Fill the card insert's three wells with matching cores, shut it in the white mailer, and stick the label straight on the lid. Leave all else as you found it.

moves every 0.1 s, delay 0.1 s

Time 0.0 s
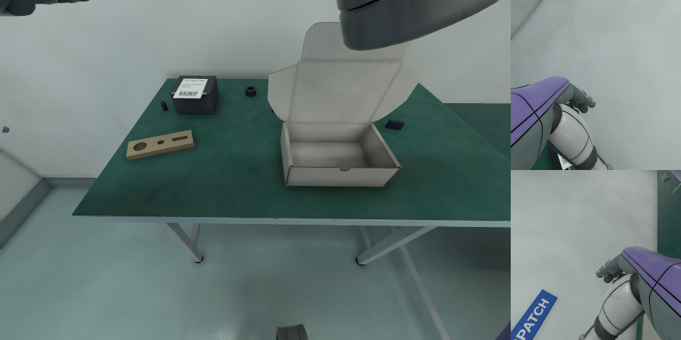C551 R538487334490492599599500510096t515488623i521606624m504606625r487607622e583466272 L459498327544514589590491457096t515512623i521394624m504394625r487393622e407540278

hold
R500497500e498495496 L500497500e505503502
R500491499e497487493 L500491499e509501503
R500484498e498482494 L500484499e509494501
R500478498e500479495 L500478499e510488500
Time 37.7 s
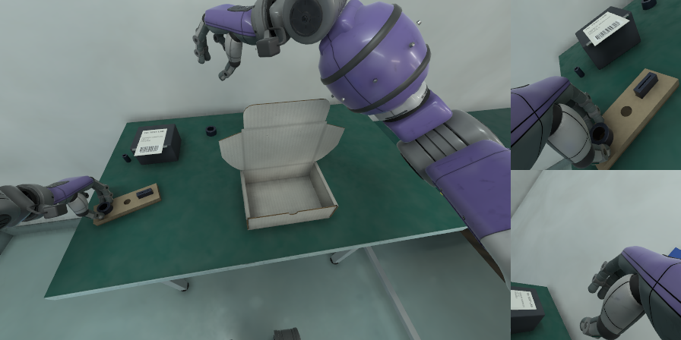C551 R479536356459585533429447546035t515522624i524572625m506572625r490541566e575547304 L402603310502600501515501401026t515474624i524432625m506434625r490458556e376534219

Lt500506500i500495500m500494500r500500501
Lt500508500i500495500m500493500r500501505
Lm500494500
Lt500502500r500501506
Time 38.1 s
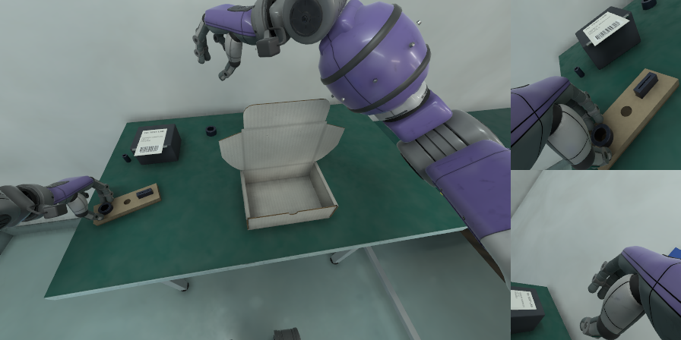C551 R480536356459585533429447546035t515522624i524572625m506572625r490541566e575547304 L402603310502600501515501401036t515479624i524427625m506429625r490458557e376534219

Li500499500m500498500r500501506
hold
Lr500500503
hold
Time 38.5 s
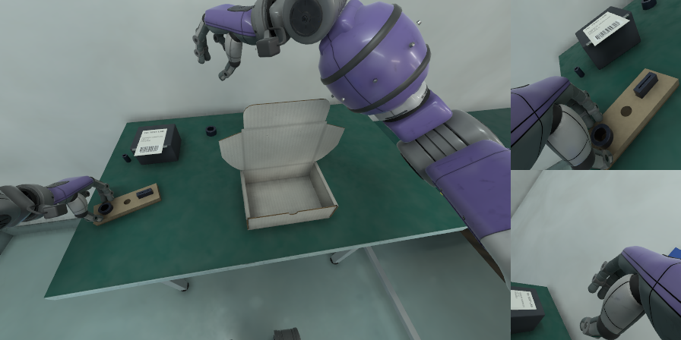C551 R479536356459585533429447546035t515522624i524572625m506572625r490541566e575547304 L402603310502600501515501401041t515482624i524425625m506425625r490460565e376534219

hold
L500490500
L500481503501500501500t500495500i500502500m500502500r500500499
L502479515506501504500t500498500r500500501
L502483530512501507500t500497500m500501500r501500500
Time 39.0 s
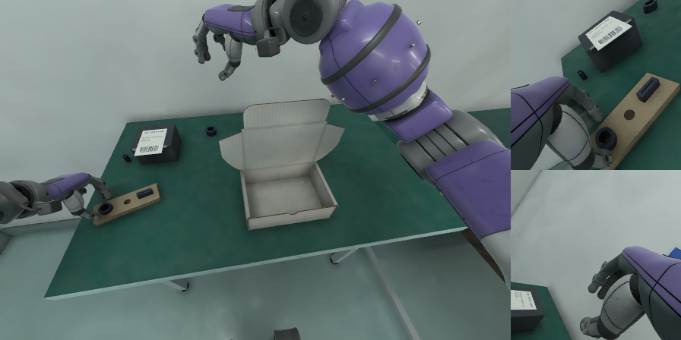C551 R480536356459585533429447546035t515522624i524572625m506572625r490541566e575547304 L402599310501600502515501401040t515481624i524426625m506425625r490460566e376532218

L496488544514501508500t500492499i499504499m500504499r500500498
L489492554513501507500t500499500i500501500m500501500r500500499
L483495556507501504500t500495499i500503500m500503500
L481497558501500501500t500504501i500499501m500499501r500500502
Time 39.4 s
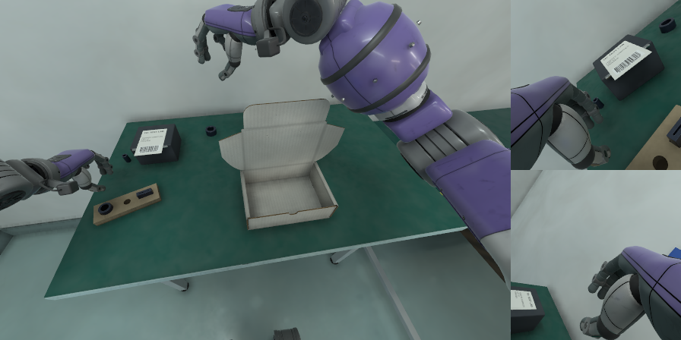C551 R480536356459585533429448546035t515522624i524572625m506572625r490541566e575547304 L400593328492598519512520403031t515475624i523429625m506429624r490460565e377541226

L485501556491498497500e519517557
L493506551484498493500i500498500r500500501e525509566
L500508538486499493500
L504510522491500496500
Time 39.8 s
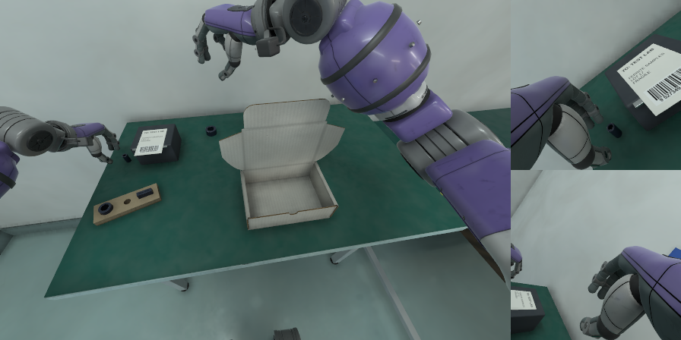C551 R480536356459585533429448546035t515522624i524572625m506572625r490541566e575547304 L394594351496600508514509401035t515478625i523428626m506428625r490460566e386549250

L502507510
L501503503499500500500
hold
hold
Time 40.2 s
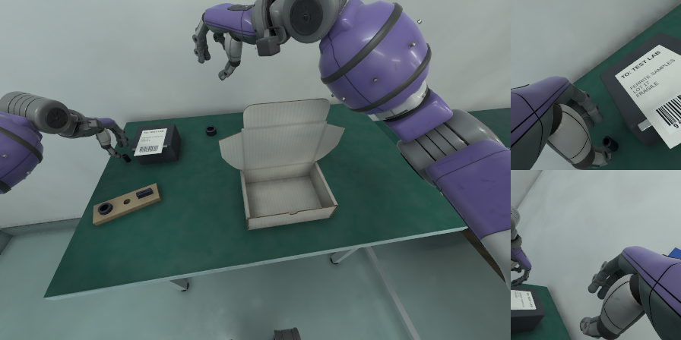C551 R480536356459585533429447546035t515522624i524572625m506572625r490541566e575547304 L395596357499600500514500401035t515478625i524428625m506428625r490460566e391549259

L499508500t500496500i500502500m500503500
L499516500t500494500i500504500m500505500
L499518500i500504500m500505500
L499515500i500504500m500504500
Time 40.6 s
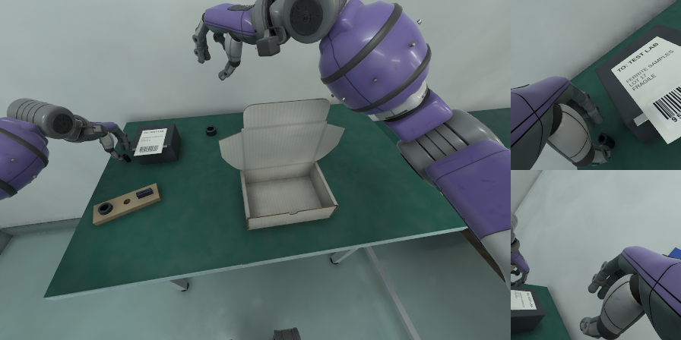C551 R480536356459585533429447546035t515522624i524572625m506572625r490541566e575547304 L395601357499600500514500401029t515474625i524430625m506431625r490460566e391551259

L500510499t500497499i500501500m500501499
Lt500493498i500503499m500503499r500500498
L500500500t500499500i501500500m500501500r500500499
Lt500496499i500502500m500503500r500500499
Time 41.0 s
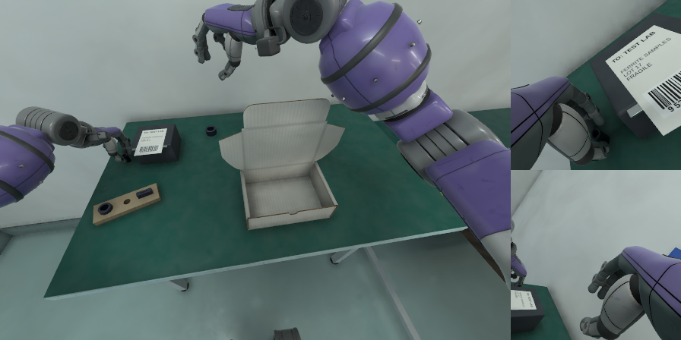C551 R480536356459585533429447546035t515522624i524572625m506572625r490541566e575547304 L395604357499600500514500401020t516469623i524433625m506434625r490460565e392552258

Lt499502501i500500501m500501501r500500501
Lt500498500i500504500m500504500
Li500504500m500504500
Lt500497500i500505500m500505500
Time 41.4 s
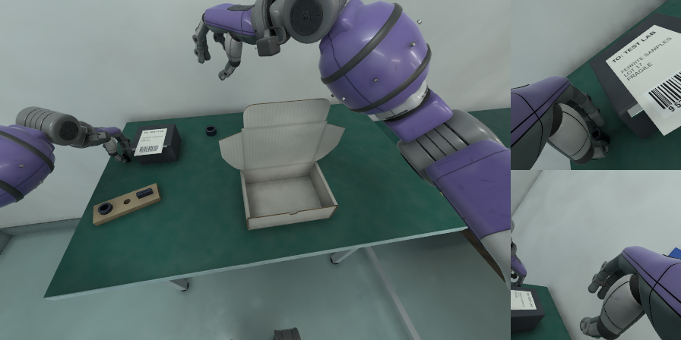C551 R480536356459585533429447546035t515522624i524572625m506572625r490541566e575547304 L395604357499600500514500401017t515469624i524435625m506437625r490460566e392552258

Lt500497500i500505500m500505500
Li500505500m500505500
Lt500502500i500505500m500503500
Li500505500m500499500
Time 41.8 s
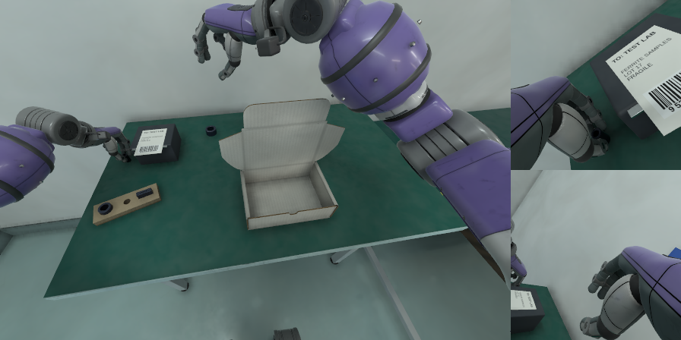C551 R480536356459585533429447546035t515522624i524572625m506572625r490541566e575547304 L395604357499600500514500401010t515467624i524441625m506442626r490460566e392552258

Lt500498499i500501499m500502499
Lt501490498i499501499m500504498r500500499
Lt501487497i499502499m500506498r500500497
L500499500t501490498m500504498
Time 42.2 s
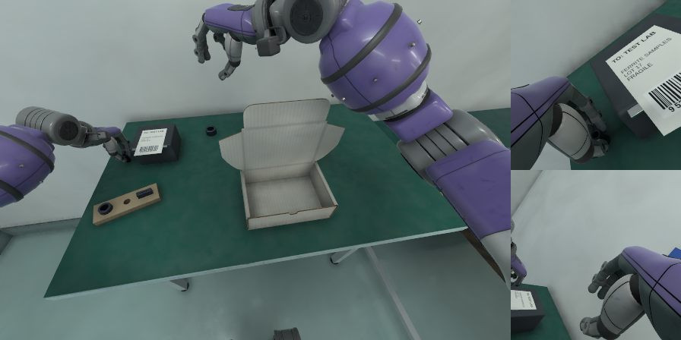C551 R480536356459585533429447546035t515522624i524572625m506572625r490541566e575547304 L395604357499600500514500401009t515467624i524442625m506443625r490460565e392552258

L500494500i499505499m499505498r500500497
L500489500i499505498m499506497r500500497
L500487500t500491497
L500488500r500500497
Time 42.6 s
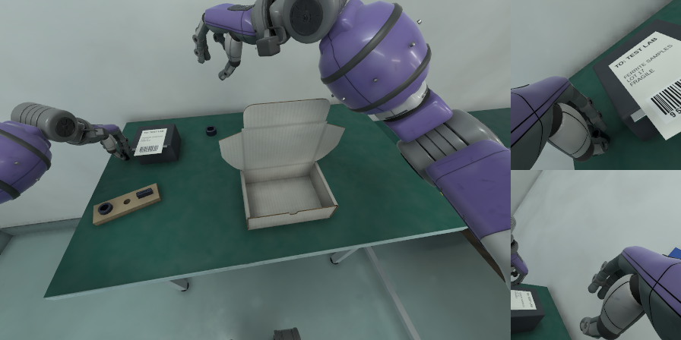C551 R480536356459585533429447546035t515522624i524572625m506572625r490541566e575547304 L395601357499600500514500401008t516466624i524443625m506443625r490460561e392552258

L500493500
Li499503499m500505498r500499497
hold
hold
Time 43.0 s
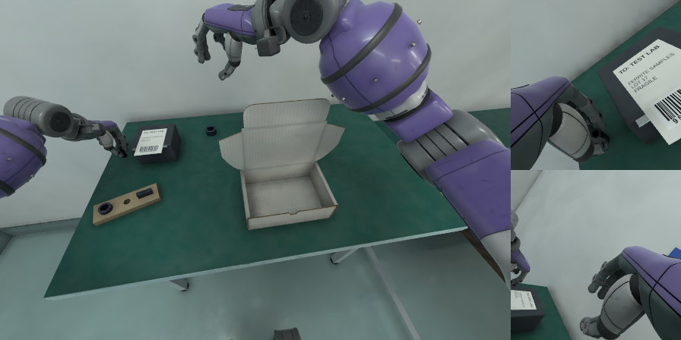C551 R480536356459585533429447546035t515522624i524572625m506572625r490541566e575547304 L395599357499600500514500401008t516466624i524443625m506443625r490459558e391551258

L501493490504500502500i499504499r500499498
L503487477509500504500
L504487459514500507500
L509491446516500508500t499490497i499505498m500506497r499499499
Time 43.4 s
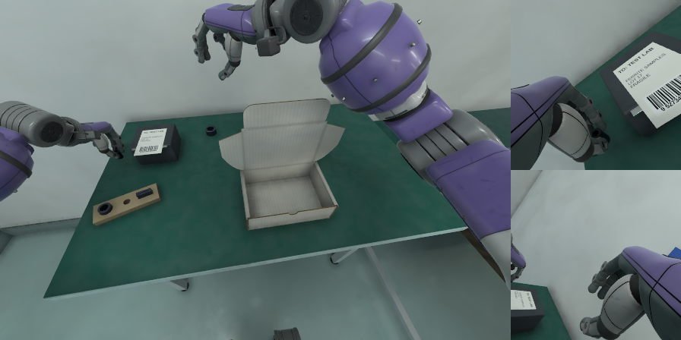C551 R479536356459585533429447546035t515522624i524572625m506572625r490541566e575547304 L396595351495599509514510401008t516466624i524442625m506443625r490458556e387550251

L518492439t499488496i499506498m500507497e478476440
L526493440501501500500
L531500450491500495500
L533509460483500492500
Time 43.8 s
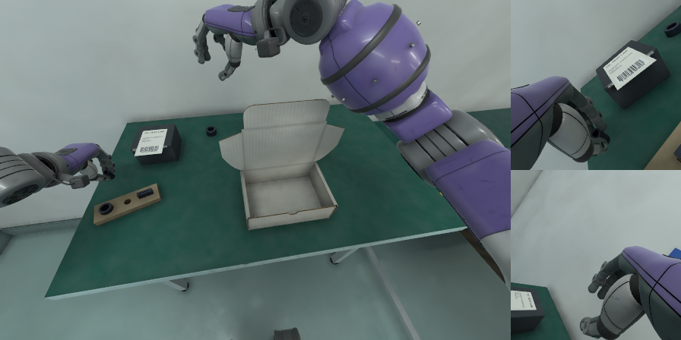C551 R479536356459585533429447546035t515522624i524572625m506572625r490541566e575547304 L404592326490598519513520403008t515465624i524443625m506443625r489457555e378542228

L526515474485500494500
L516517485491500496500
L507512493
L502504498498500499500
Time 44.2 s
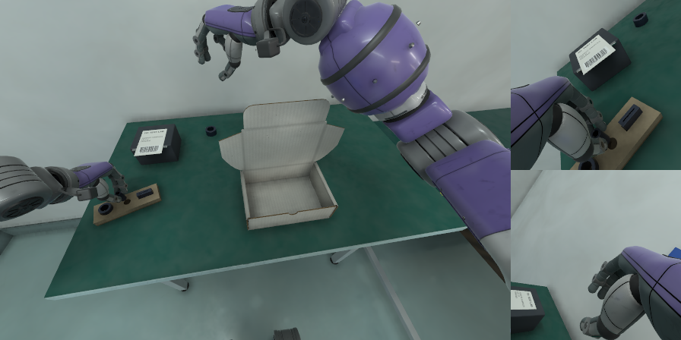C551 R479536356459585533429448546035t515522624i524572625m506572625r490541566e575547304 L413598316498600502514503401008t515465624i524443625m506443625r489457555e378541226

hold
L500500501
hold
L500502500501500501500
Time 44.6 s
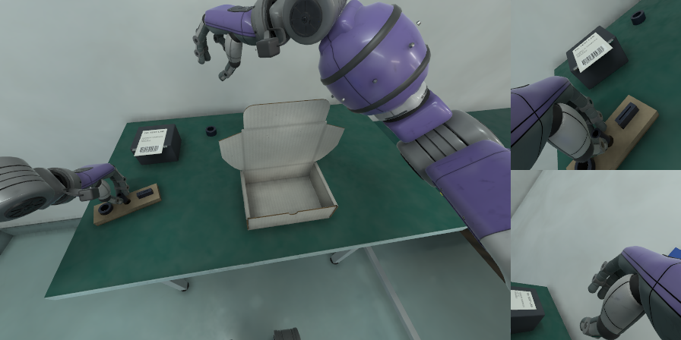C551 R479536356459585533429447546035t515522624i524572625m506572625r490541566e575547304 L414598315498600501514502401008t515465624i524443625m506443625r489457555e378542227

L500505500503500501500
L500506500
L500506499501500501500
L500506500
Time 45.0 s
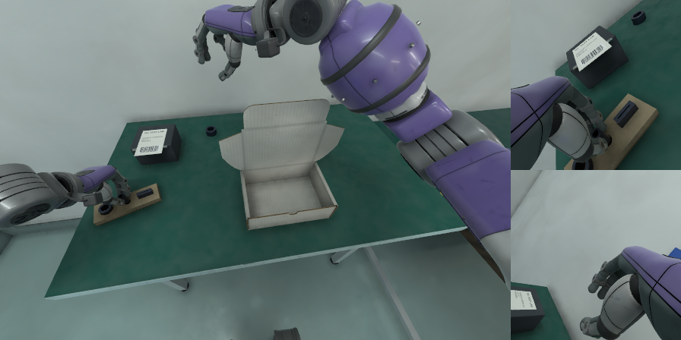C551 R479536356459585533429447546035t515522624i524572625m506572625r490541566e575547304 L414600316497600504514505401008t515465624i524443625m506443625r489457555e378542226

L501506500
L500506500
L499505500
L500504500
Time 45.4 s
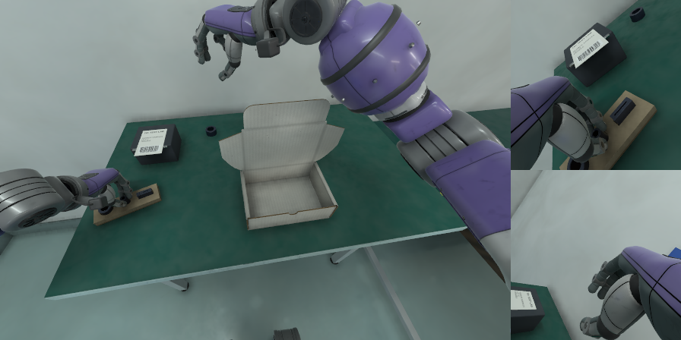C551 R479536356459585533429447546035t515522624i524572625m506572625r490541566e575547304 L414603316496600504514505401008t515465624i524443625m506443625r489457555e378543226

hold
L500501499
hold
Lt501491497i499504498m500506497
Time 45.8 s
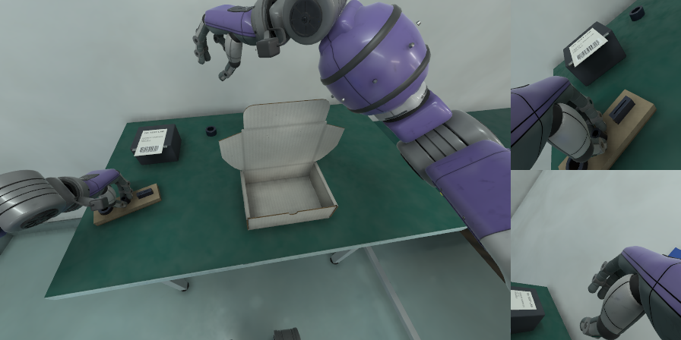C551 R479536356459585533429447546035t515522624i524572625m506572625r490541566e575547304 L414603316496600504514505401007t515465624i524443625m506443625r489457555e378544226

Lt500497499i500501499m500502499
Lt500501500i500499500m500499500
Lt500502500i500499500
Lt500503500i500499500m500499499
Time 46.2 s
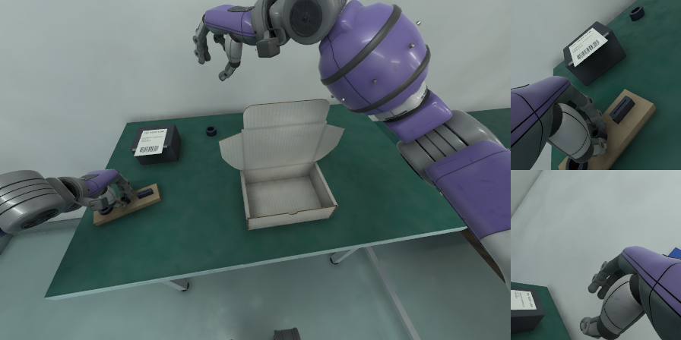C551 R479536356459585533429447546035t515522624i524572625m506572625r490541566e575547304 L414603315496600504514505401010t515466624i524441625m506441626r489457555e378544226

Lt500503500i500498500m500498499
Lt500507501i500493500m500493500r500501502
Lt500510501i500492500m500491500r500501505
Lt500511501m500494500r501502508
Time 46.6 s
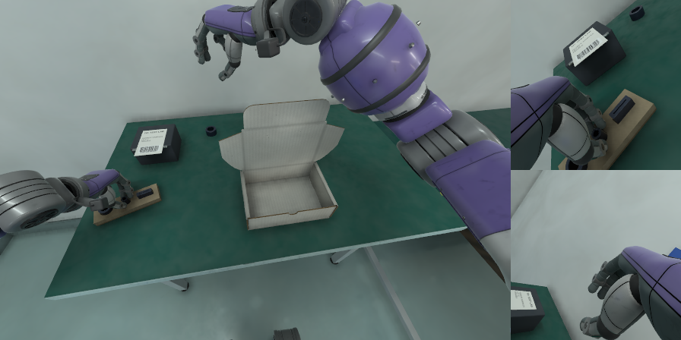C551 R479536356459585533429447546035t515522624i524572625m506572625r490541566e575547304 L414603315496600504514505401016t515468623i524437625m506437625r489458556e378544226

Lt500511501r501502507
L500501500t500509501r501501505
Lt501508501r500500503
Lr500500502
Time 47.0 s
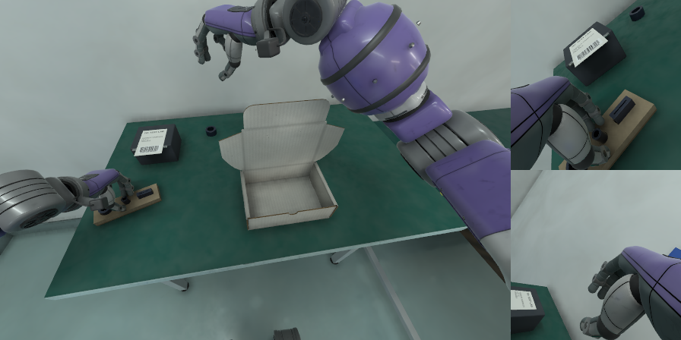C551 R479536356459585533429447546035t515522624i524572625m506572625r490541566e575547304 L414603316496600504514505401029t515476624i524432625m506432625r490460564e378544226

Lt501505501
Lt501503501
R502499500500499500500 L500500500t500501501
R511496501501495499500 L500493500t500499500
